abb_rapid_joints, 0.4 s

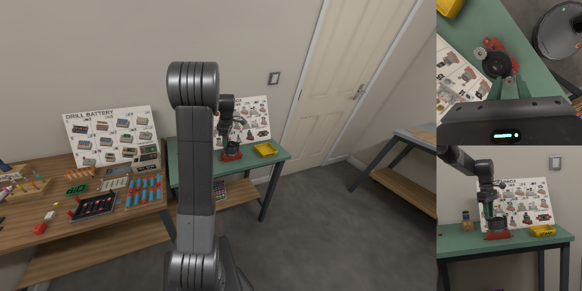R joints 18 32 74 0 73 104, 532 -227 967, 0 0 -100, -84 54 0, 30. Torso joints 370. Base. Camera -84 -23 1427, 78 -21 -59, -26 -97 0
MoveAbsJ [18.4,32.2,74.3,-0.2,73.4,104.5], vmax, fine, tool0;
g_MoveTo 30.4;
Set_torso [370.0];
Set_base [0.0,0.0,0.0];

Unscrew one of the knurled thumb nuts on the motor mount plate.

MoveAbsJ [18.4,32.3,74.1,-0.1,73.7,128.1], vmax, fine, tool0;
g_MoveTo 3.5;
